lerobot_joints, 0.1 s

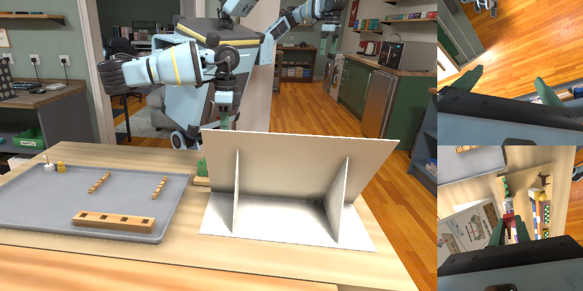R joints 101 73 -73 120 93 -100 12, 392 -357 1051, 0 0 -100, -58 81 0, 22. L joints 19 119 19 109 124 -97 26, 347 430 1230, 0 0 -100, 0 100 0, 110. Torso joints 472. Base. Camera 918 -953 1339, -62 67 -40, 73 68 1
{"right_j1.pos": 100.8, "right_j2.pos": 72.5, "right_j3.pos": -73.3, "right_j4.pos": 120.2, "right_j5.pos": 93.4, "right_j6.pos": -99.9, "right_j7.pos": 12.0, "right_grip.pos": 20, "left_j1.pos": 19.1, "left_j2.pos": 119.1, "left_j3.pos": 18.5, "left_j4.pos": 108.8, "left_j5.pos": 124.1, "left_j6.pos": -97.3, "left_j7.pos": 25.6, "left_grip.pos": 100, "t1.pos": 472.0, "forward.pos": 0.0, "left.pos": 0.0, "turn_left.pos": 0.0}

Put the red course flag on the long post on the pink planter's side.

{"right_j1.pos": 100.3, "right_j2.pos": 72.7, "right_j3.pos": -73.4, "right_j4.pos": 120.4, "right_j5.pos": 93.0, "right_j6.pos": -99.3, "right_j7.pos": 11.9, "right_grip.pos": 0, "left_j1.pos": 19.1, "left_j2.pos": 119.0, "left_j3.pos": 18.5, "left_j4.pos": 108.8, "left_j5.pos": 124.1, "left_j6.pos": -97.3, "left_j7.pos": 25.6, "left_grip.pos": 100, "t1.pos": 472.1, "forward.pos": 0.0, "left.pos": -0.1, "turn_left.pos": 0.0}
